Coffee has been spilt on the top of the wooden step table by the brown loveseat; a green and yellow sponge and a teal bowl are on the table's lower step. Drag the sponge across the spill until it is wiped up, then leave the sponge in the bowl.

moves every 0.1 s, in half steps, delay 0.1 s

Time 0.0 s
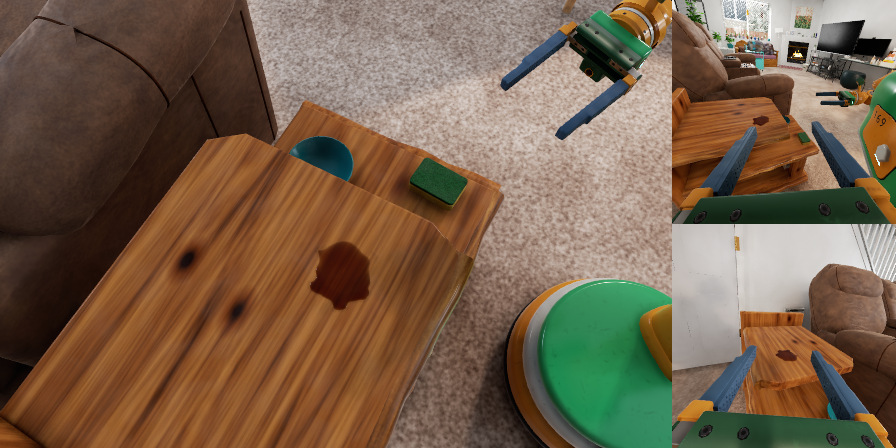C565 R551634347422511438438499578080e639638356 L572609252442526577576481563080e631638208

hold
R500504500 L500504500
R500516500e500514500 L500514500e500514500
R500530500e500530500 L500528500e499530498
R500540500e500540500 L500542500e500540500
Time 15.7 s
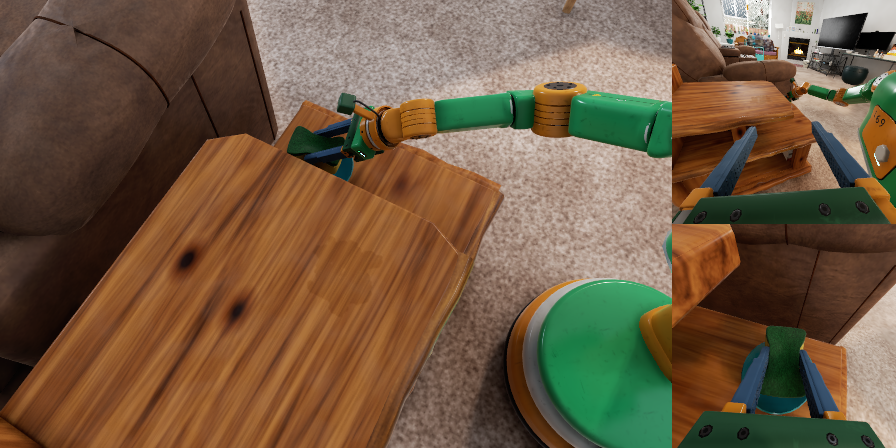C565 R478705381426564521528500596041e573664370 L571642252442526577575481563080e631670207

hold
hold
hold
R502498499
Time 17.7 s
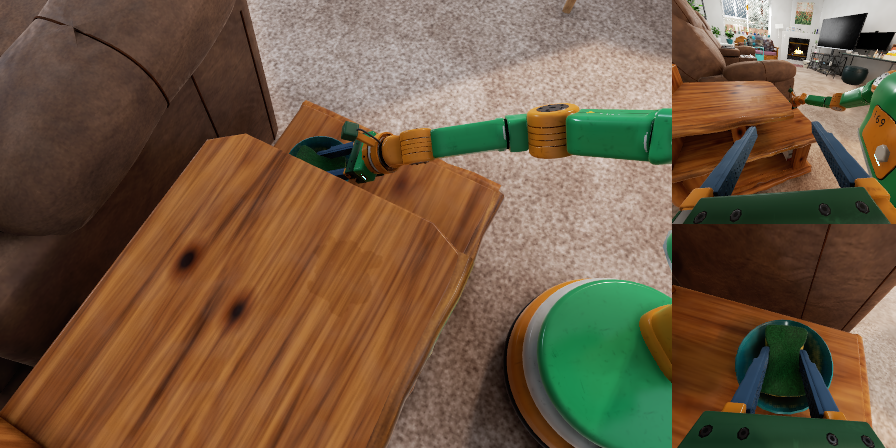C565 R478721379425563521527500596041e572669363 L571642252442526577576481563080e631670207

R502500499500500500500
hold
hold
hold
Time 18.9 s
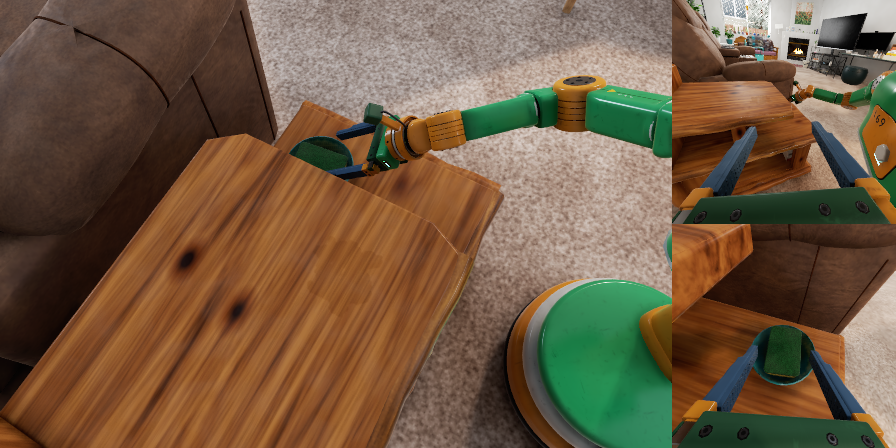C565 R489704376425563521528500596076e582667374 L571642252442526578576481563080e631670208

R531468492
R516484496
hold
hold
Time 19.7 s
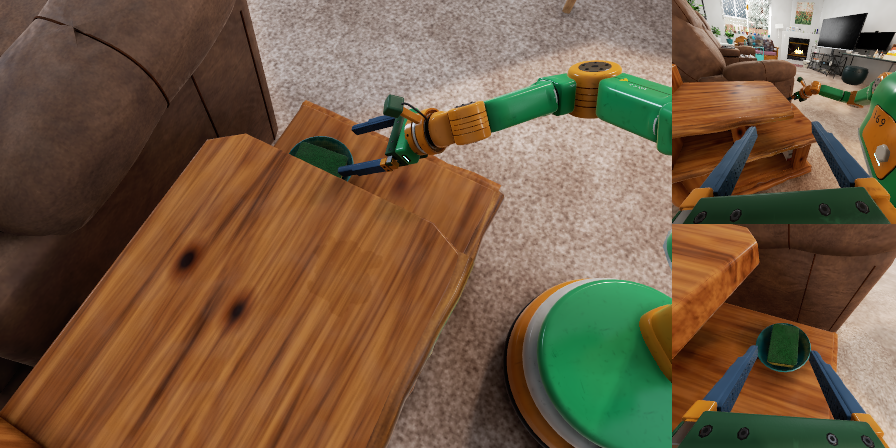C565 R495698374426563521528500596076e587664378 L571642252442526577576481563080e631670207

hold
hold
hold
hold
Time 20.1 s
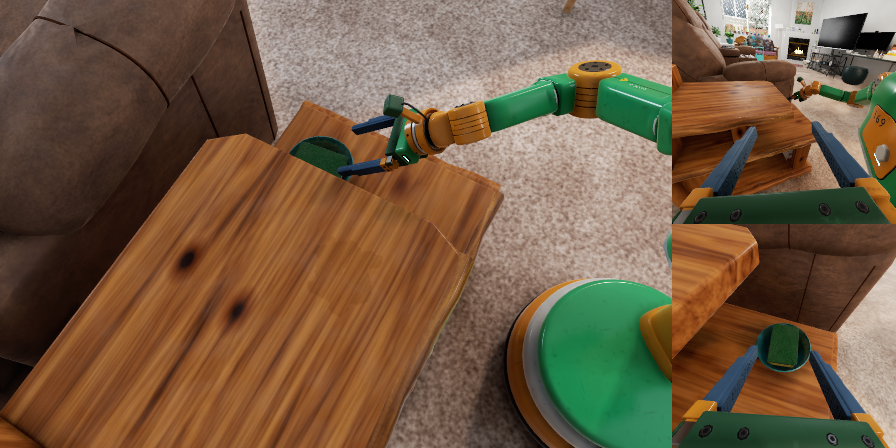C565 R494698374426563521528500596076e587664378 L571642252442526577576481563080e631670207

hold
hold
hold
hold
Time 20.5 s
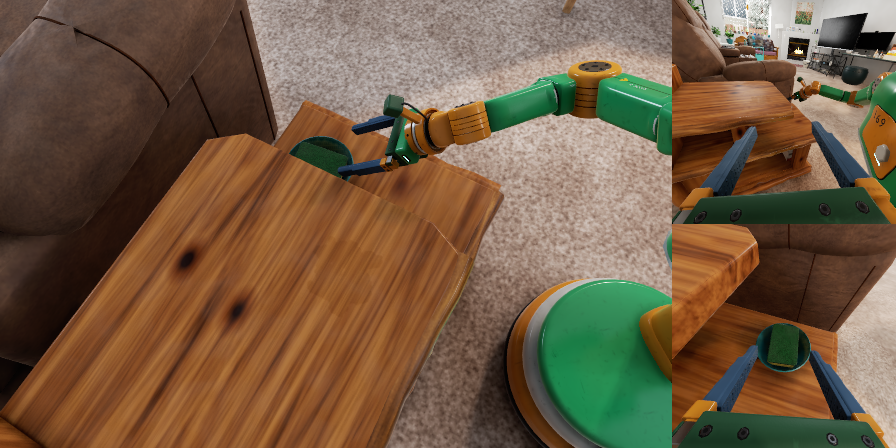C565 R494698374426563521528500596076e587664378 L571642252442526577576481563080e631670207

hold
hold
hold
hold
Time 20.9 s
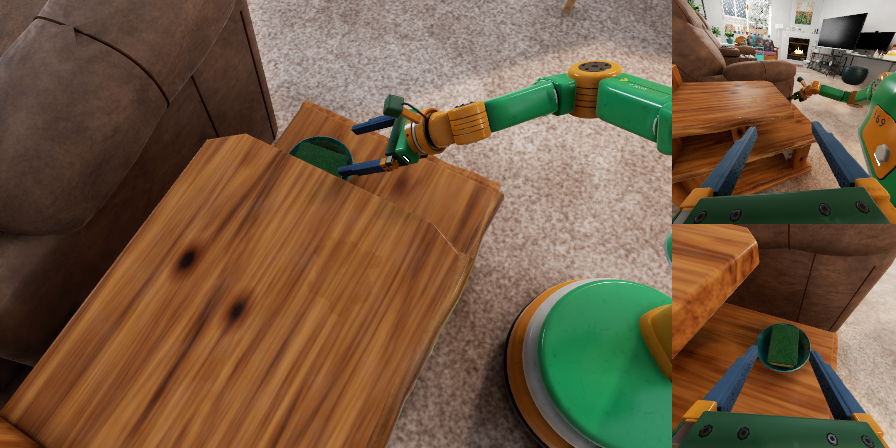C565 R494698374426563521528500596076e587664378 L571642252442526577576481563080e631670207

done
